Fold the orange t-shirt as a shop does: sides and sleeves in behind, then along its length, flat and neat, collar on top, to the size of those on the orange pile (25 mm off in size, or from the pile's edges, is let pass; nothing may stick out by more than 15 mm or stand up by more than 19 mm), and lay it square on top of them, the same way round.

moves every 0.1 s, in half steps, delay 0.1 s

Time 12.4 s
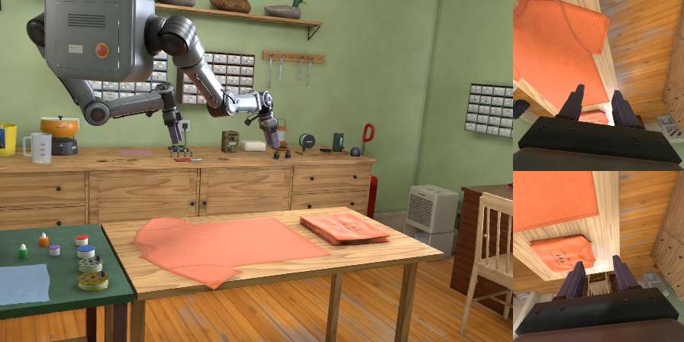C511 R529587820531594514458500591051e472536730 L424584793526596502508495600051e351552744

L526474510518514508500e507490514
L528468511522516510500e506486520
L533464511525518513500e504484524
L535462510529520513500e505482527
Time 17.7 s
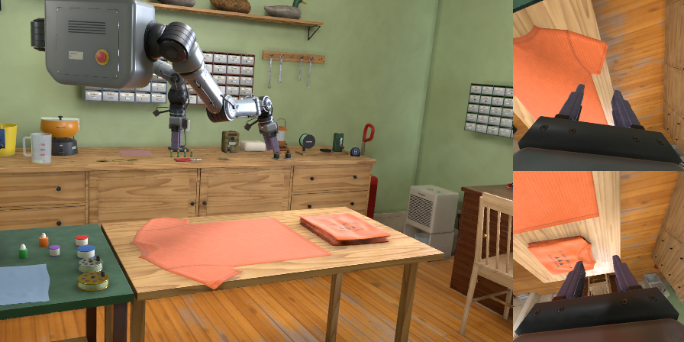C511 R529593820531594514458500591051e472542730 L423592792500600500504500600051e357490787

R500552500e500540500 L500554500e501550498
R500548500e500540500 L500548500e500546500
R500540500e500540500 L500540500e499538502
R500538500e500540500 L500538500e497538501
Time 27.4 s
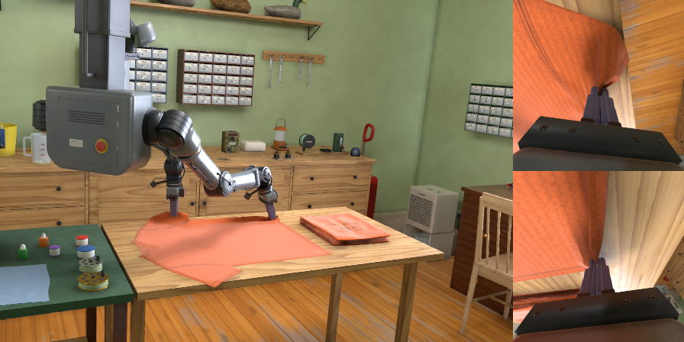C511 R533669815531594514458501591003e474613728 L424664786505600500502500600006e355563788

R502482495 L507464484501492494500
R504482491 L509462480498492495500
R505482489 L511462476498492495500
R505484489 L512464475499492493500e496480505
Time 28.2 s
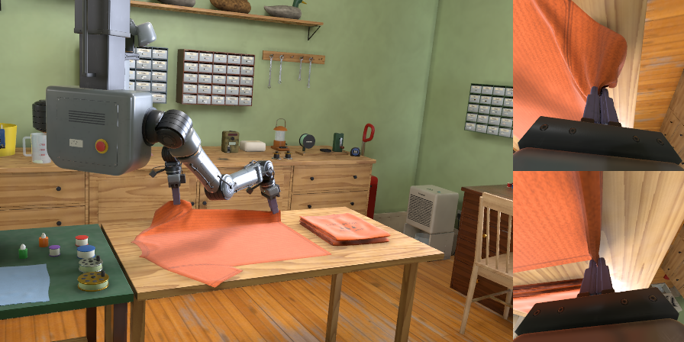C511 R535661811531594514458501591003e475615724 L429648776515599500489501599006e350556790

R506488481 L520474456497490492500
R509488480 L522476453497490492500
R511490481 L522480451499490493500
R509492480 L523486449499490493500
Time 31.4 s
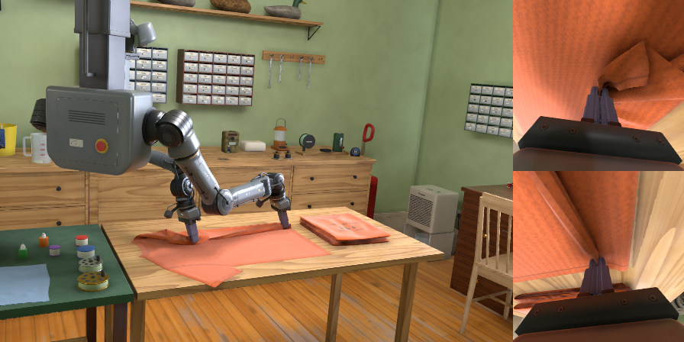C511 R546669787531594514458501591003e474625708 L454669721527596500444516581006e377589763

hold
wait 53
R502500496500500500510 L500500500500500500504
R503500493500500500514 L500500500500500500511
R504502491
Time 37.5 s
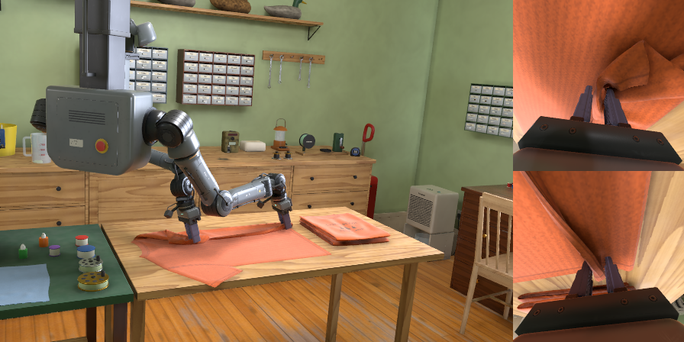C511 R547669785531594514458501591032e474626707 L454669721527596500444516581032e377589763

R504500491500500500509 L500500500500500500508
R504500491
R504500491500500500508 L500500500500500500509
R504500491
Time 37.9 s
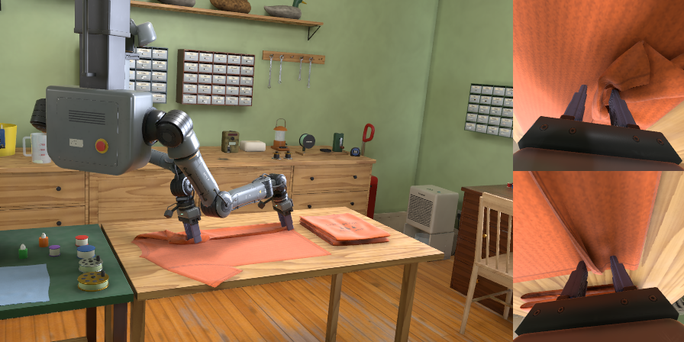C511 R548669783531594514458501591049e474626706 L454669721527596500444516581049e377589763

R503498493 L500498500
R503490493 L496488505
R503480493 L491478509
R504470495 L490472513
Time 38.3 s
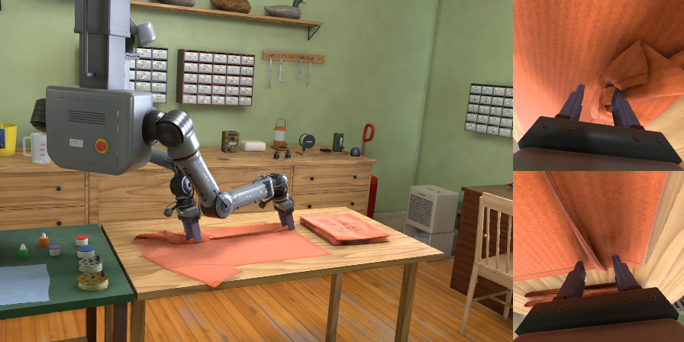C511 R549668781531594514458501591051e474627705 L454667721527596500444516581051e377589764

R503466493 L488468517
R504464491 L487464518
R505464489 L485462518
R504462491 L485464518
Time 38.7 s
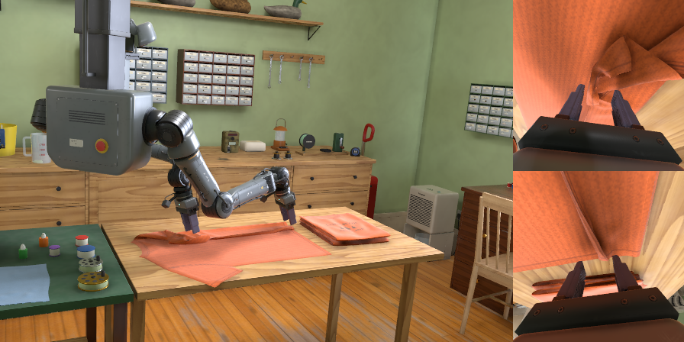C511 R550660779531594514458501591051e475626704 L451659725527596500444516581051e374586768

R504464491 L488466517e495468520
R503470493 L490470513e497460521
R504476495 L491476511e497468516
R503486497 L495486506e496484509
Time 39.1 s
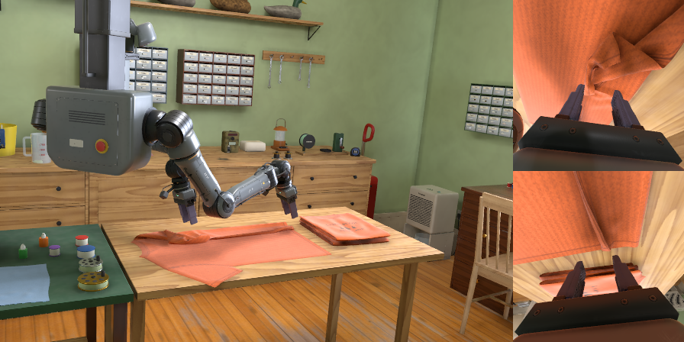C511 R551653777531594514458500591051e476626704 L448652728527596500444516581051e373580773

Le498494504
hold
hold
R494502504497488501503 L496500498497504501500e495494506
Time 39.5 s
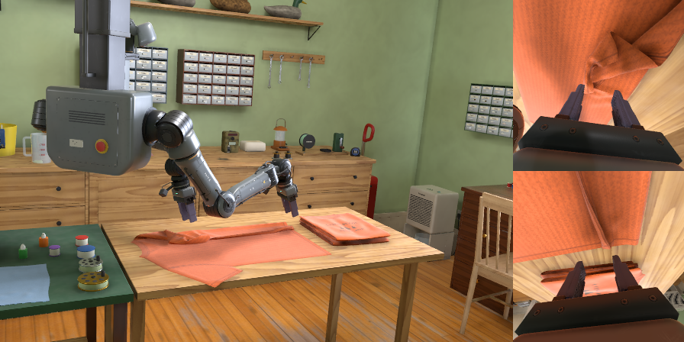C511 R551652777531594514458501591051e477626704 L448651729527596500444516581051e372578774

R490506507495474502500 L492500498493510501500e491490511
R489508510492468503500 L491500500492512503500e484494515
R489508510492468503505 L491500500493512501503
R491506509495470502500 L492500498493512501500
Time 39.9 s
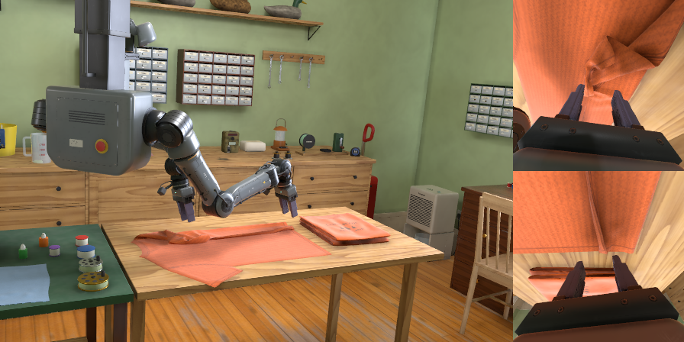C511 R549653778526595515441504581051e475625706 L446651729526596494449519584051e371576776

R490504508495470502500 L490500498492512503500
R490506508492470503500 L491502500492512503500
R490506508492468503503 L492502498493512501500
R490506508492468503500 L490500498495512502500
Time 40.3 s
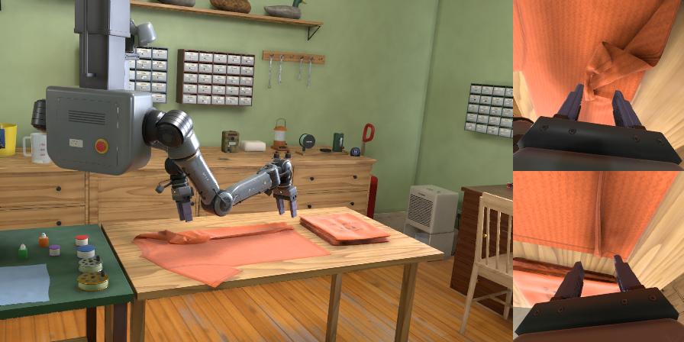C511 R547654780521597515424506565059e474625709 L444651728523596486457523587054e368577777

R490506508492470503500 L490500498494512504500
R490506508494470504500 L491500500492512503500
R491504509495470502503 L489500499493512501503
R490506508493470501500 L489500499493512501500
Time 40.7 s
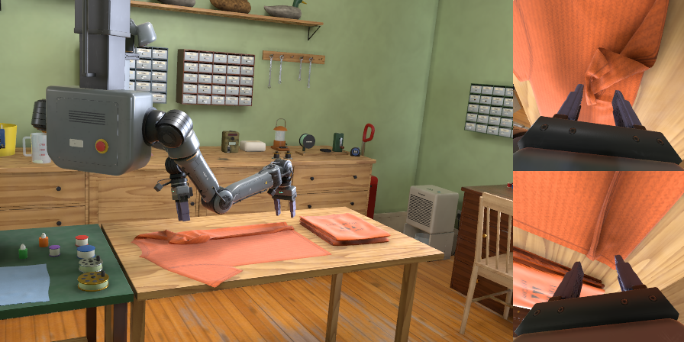C511 R545656782515598515411507544062e474623712 L442651728520596479465527590054e366578779

R489508506492470503500 L490500498492512503500
R490506507492470503500 L492500498492512503500
R491506509494470504500 L492500498495512502500
R490506508494470504500 L489500499495512502500e498490505
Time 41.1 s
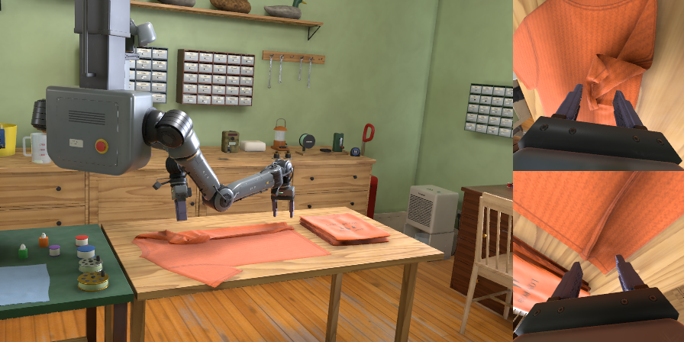C511 R543657784510599512403508522062e474622715 L440651728516595472473531591057e364578780

R490506507492470503504 L489500499492512503500e499482506
R490506507492470503500 L491500500492512503500e498484505
R492504507495470502506 L492500498493512501503e500486504
R490504507495470502500 L490500498493512501500e498490504
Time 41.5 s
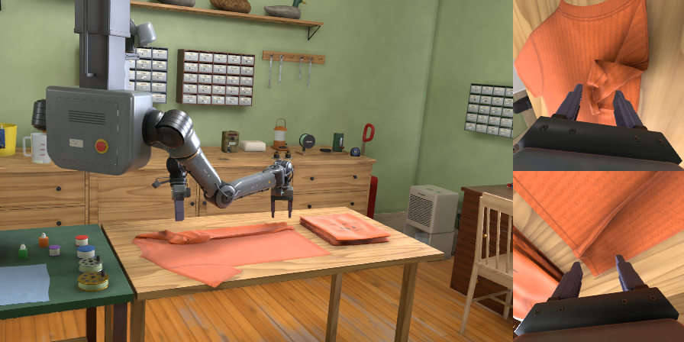C511 R540658786506599508400506498062e476619718 L438651727512593466481536591057e364575781

R489506506492468503507 L489498499492512503500
R490506507492468503500 L489500499494512504500
R492506507492470503500 L489500499495512502500
R492506507492470503500 L490500498493512501500
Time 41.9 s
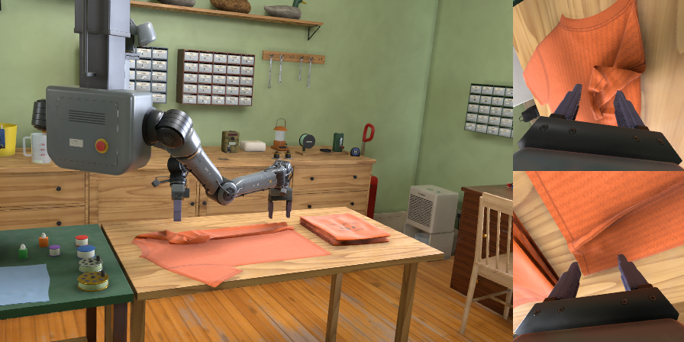C511 R538660787502600504404503473069e477616720 L435651727507592460489540591060e364574781

R492506507495472502500 L491500500492510503500
R495516502497484501500 L496500500
R498524499
R499530497
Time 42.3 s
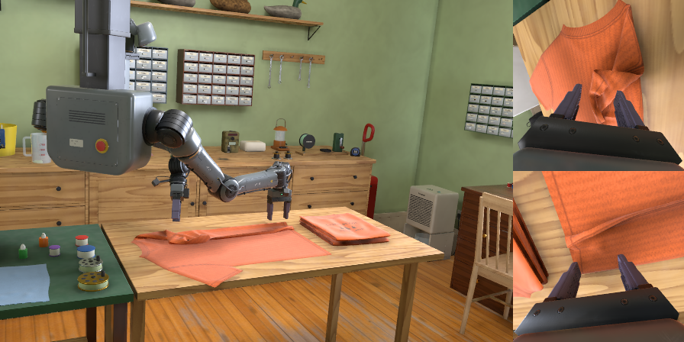C511 R537663788500600500409501458069e479614722 L434651727503590456493544590060e364574781

R501530498500500500500
R501530498 L500498500
R503526499
R504516491
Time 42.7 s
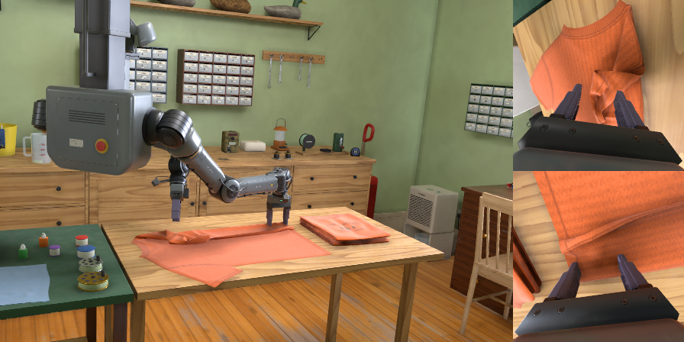C511 R537669788500600500409500458069e480614720 L434651727503590456493544590060e364574781

R507506485
R507502484
R507500484
R507500484
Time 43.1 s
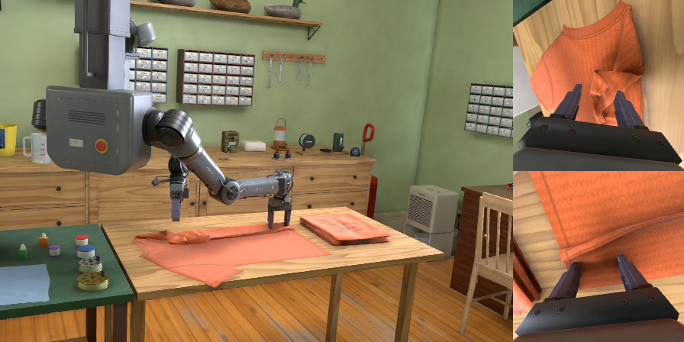C511 R538671785500600500409501458069e480615719 L434651727503590456493544590060e364574781

R508502482
R509500480
R510500478
R510500478
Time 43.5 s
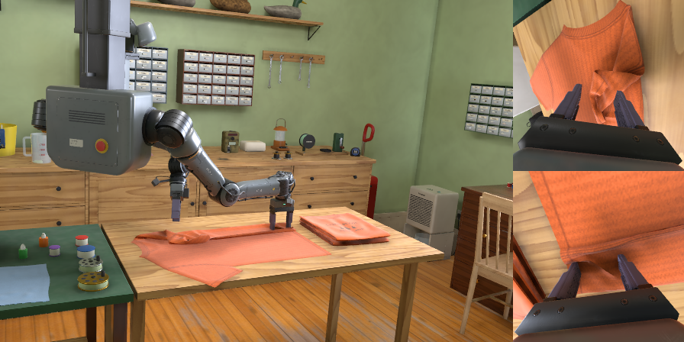C511 R540671780500600500409501458069e480617717 L434651727503590456493544590060e364574781

R509500480
R509500480
R509500480
R509500480
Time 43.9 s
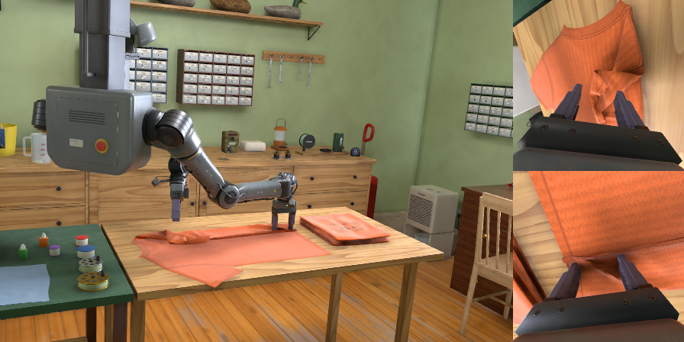C511 R542671776500600500409500458069e480618715 L434651727503590456493544590060e364574781

R509500480
R509500480
R509500480
R510500478
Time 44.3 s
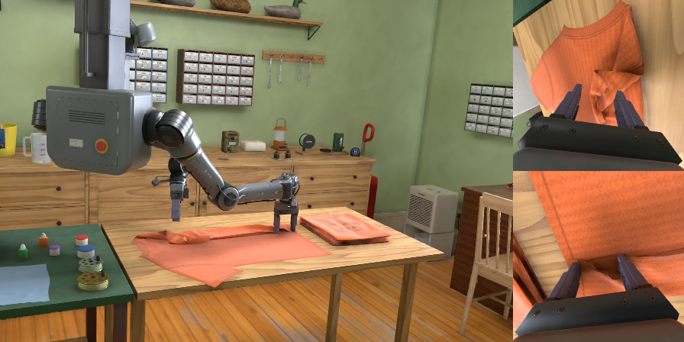C511 R545671771500600500409501458069e480619713 L434651727503590456493544590060e364574781

R510500478
R509502480
R508498482
R502478486
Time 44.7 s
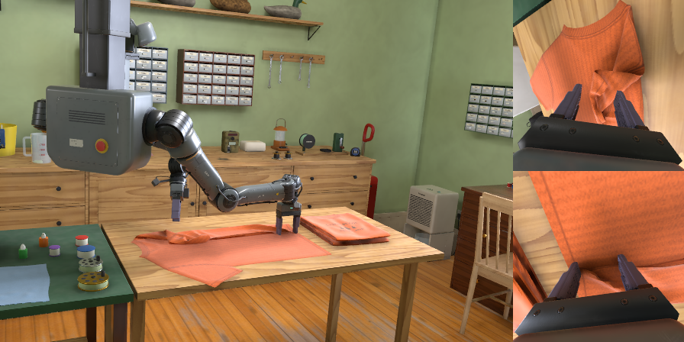C511 R547671767500600500409500458069e480620711 L434651727503590456493544590060e364574781

R498458490
R496450494
R497450492
R495450491
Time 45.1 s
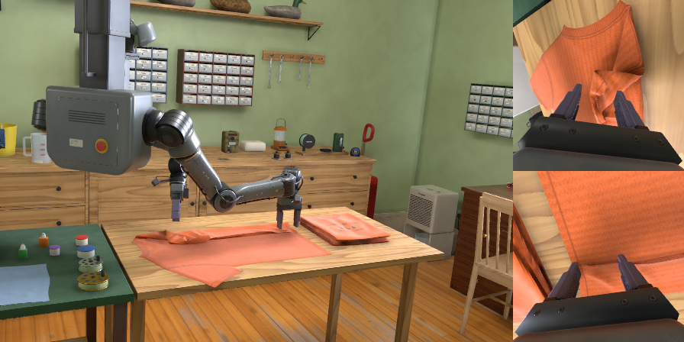C511 R546662765501600501409501458069e477621713 L434651727503590456493544590060e364574781

R495450491
R497450492
R499452493e497502501
R499470497e501506489
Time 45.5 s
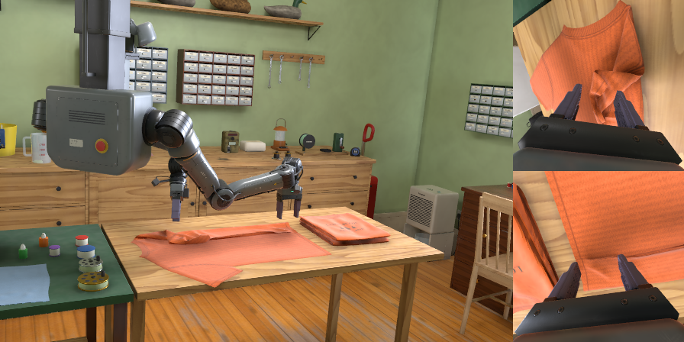C511 R546650763501600501409501458069e475620717 L434651727503590456493544590060e364574781

hold
hold
hold
L502518496500502500500
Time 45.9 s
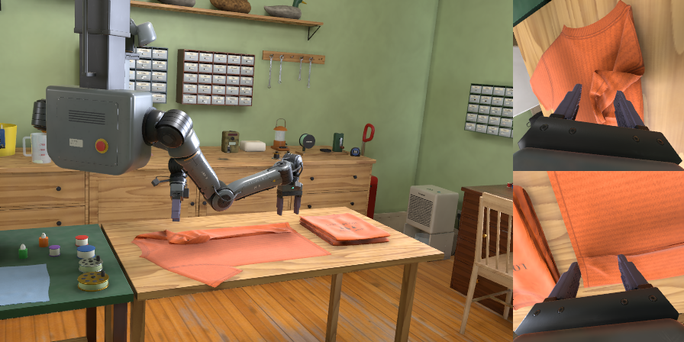C511 R545648762500600500409500458069e475621715 L434651727503590456493544590060e364574781

L506534492
L509538491
L508536493
L508538493
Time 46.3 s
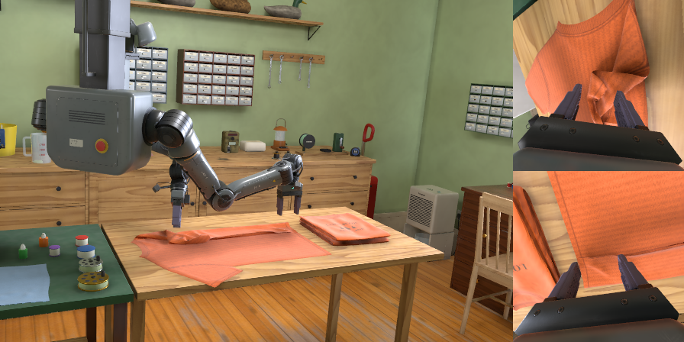C511 R545648762500600500409501458069e475621715 L435658725503590456494544590060e366577779

L506536492
L504526491
L502516496
L501512498
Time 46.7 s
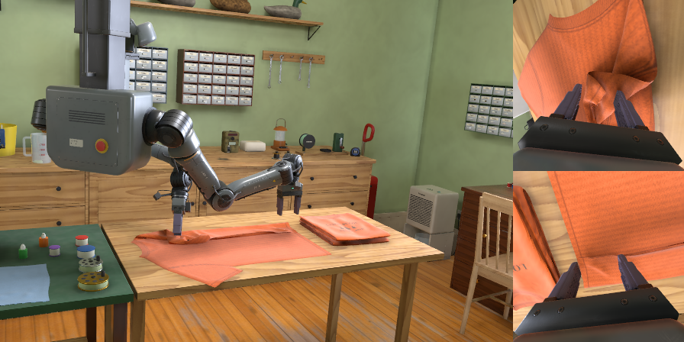C511 R545648762500600500409501458069e475621715 L436664724503590456494544590060e367581776

L500510496
L501506489
L500502485500502500500
L501502483
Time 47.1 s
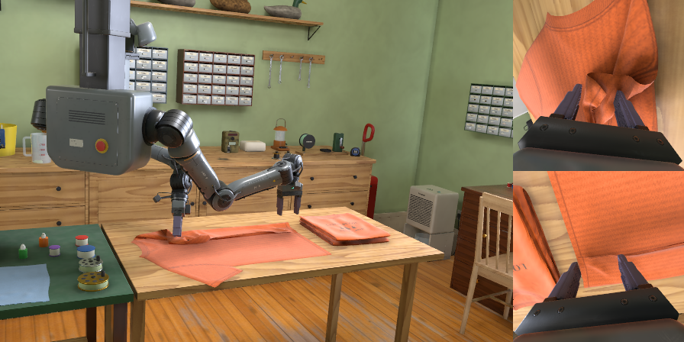C511 R545648762500600500409500458069e475621715 L436666722503590456494544590060e368582776

L501502483500500500500
L501500483
L501500483
L501502483
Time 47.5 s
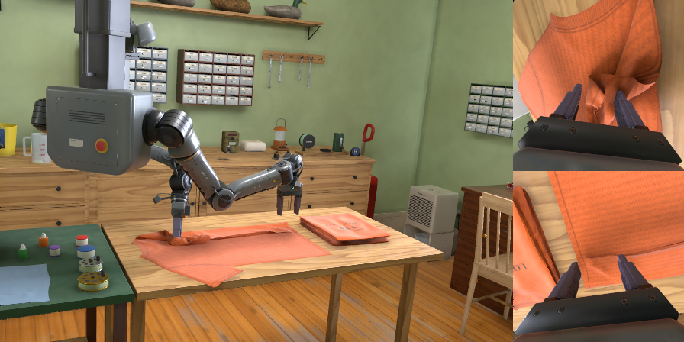C511 R545648763500600500409500458069e475621715 L437666719502590457495543590060e369583774

L501502483
L499500482
L499500482
L499502482
